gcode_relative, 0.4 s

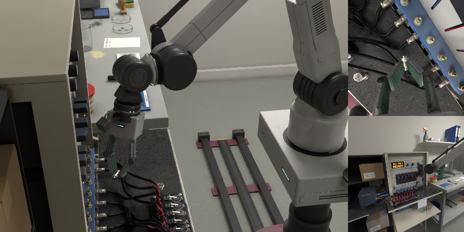R 640 225 42, 19 17 -97, 89 -45 9, 11. Camera 639 1202 769, -12 -85 -51, -99 14 0

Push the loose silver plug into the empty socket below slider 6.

G91 G1 X7.1 Y-4.0 Z-2.8 A6.8 B4.4 C-24.8 S0.0
